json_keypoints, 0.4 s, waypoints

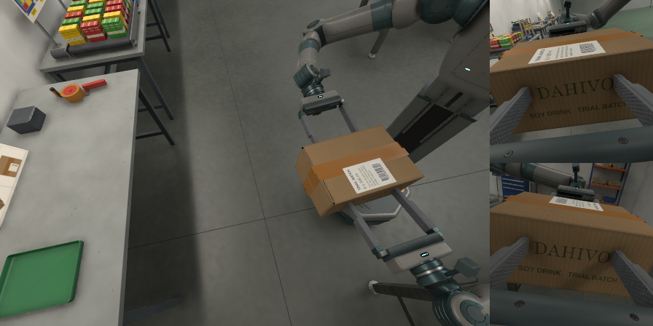R 528 -234 285, 49 86 -18, 87 -49 0, 128. L 635 -49 284, -49 -85 -18, -87 49 0, 128. Base. Camera 988 -159 840, -31 -37 -88, -70 72 -5
{"right": {"points": [469.7, -336.6, 306.4, 463.6, -197.3, 285.3, 592.3, -270.4, 285.3]}, "left": {"points": [693.5, 54.0, 305.9, 571.1, -12.1, 284.0, 699.4, -85.0, 283.8]}, "base": [0.0, 0.0, 0.000]}

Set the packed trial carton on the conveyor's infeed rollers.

{"right": {"points": [474.5, -325.1, 308.0, 467.8, -185.7, 287.9, 596.9, -258.1, 287.6]}, "left": {"points": [685.1, 39.6, 307.9, 561.7, -24.9, 286.5, 688.8, -99.8, 287.7]}, "base": [5.5, 9.4, 0.032]}
